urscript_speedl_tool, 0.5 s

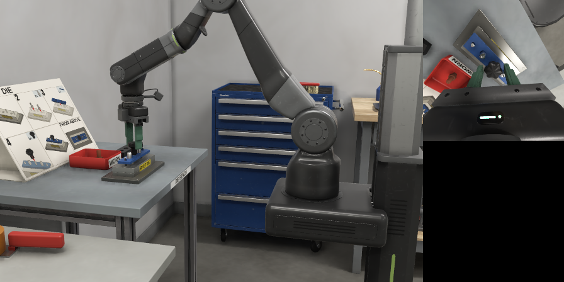R -240 335 1440, 0 100 0, 60 -1 -80, 46. Base. Camera 428, 0 22 98, 100 0 0

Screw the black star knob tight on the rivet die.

speedl(in_tool([0.000, 0.000, -0.001, 0.01, 0.01, -2.06]), a=5)
rq_move(147)
set_base([0.000, 0.000, 0.000])
